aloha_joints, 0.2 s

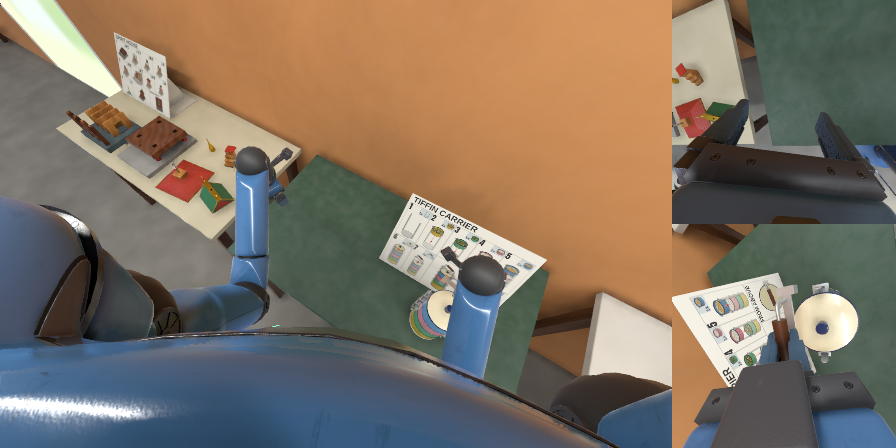R joints 1 -18 139 -21 -110 117, 332 -297 290, 16 -34 -93, -77 55 -33, 17. L joints 10 11 110 0 -100 126, 547 301 293, 35 7 -94, -64 -72 -29, 94. Torso joints 817. Base. Camera 96 13 965, 48 10 -87, 20 -98 0
[0.180, 0.186, 1.923, -0.003, -1.747, 2.203, 1.00, 0.021, -0.306, 2.422, -0.371, -1.919, 2.039, 0.18, 0.817, 0.000, 0.000, 0.000]

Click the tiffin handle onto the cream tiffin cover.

[0.179, 0.187, 1.921, -0.004, -1.746, 2.204, 1.00, -0.081, -0.386, 2.449, -0.385, -1.903, 2.147, 0.00, 0.817, 0.000, 0.000, 0.000]
